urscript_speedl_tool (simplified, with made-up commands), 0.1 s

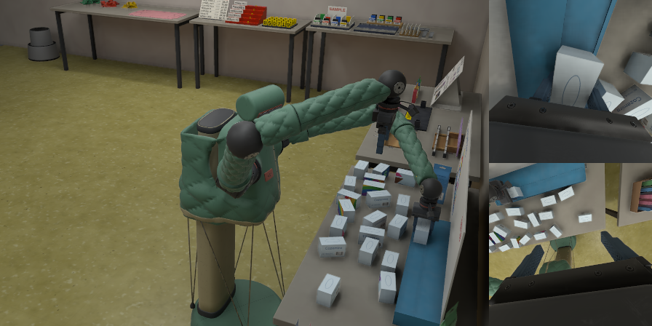R 472 704 1533, 0 100 0, -39 0 -92, 110. L 782 1238 1801, 0 100 0, -92 0 40, 54. Base. Camera 1334, 0 46 89, 100 -1 0

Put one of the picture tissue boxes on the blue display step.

right: speedl(in_tool([-0.004, 0.001, -0.002, 0.00, 0.00, 0.00]), a=5)
right: rq_move(0)
left: speedl(in_tool([0.000, 0.000, 0.000, 0.00, 0.00, 0.00]), a=5)
left: rq_move(132)
set_base([0.000, 0.000, 0.00])
